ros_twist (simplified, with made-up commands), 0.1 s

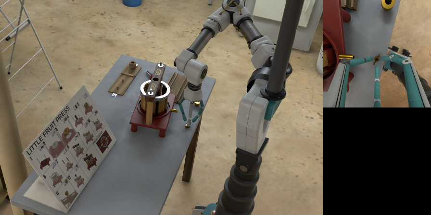R 333 -122 39, 0 0 -100, -99 14 0, 29, tips 0 -21 200, 18 10 200, -18 10 200. Base. Camera -194 1241 1378, 33 -67 -66, -87 -50 7

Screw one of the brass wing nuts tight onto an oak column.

twist: {linear: {x: 0.002, y: 0.001, z: -0.080}, angular: {x: 0.00, y: 0.00, z: 0.00}}
gripper: {position: 0.019}
thumb: {thumb_x: 0.000, thumb_y: 0.000, thumb_z: 0.000}
index: {index_x: 0.000, index_y: 0.000, index_z: 0.000}
middle: {middle_x: 0.000, middle_y: 0.000, middle_z: 0.000}
cmd_vel: {linear: {x: 0.000, y: 0.000}, angular: {z: 0.00}}
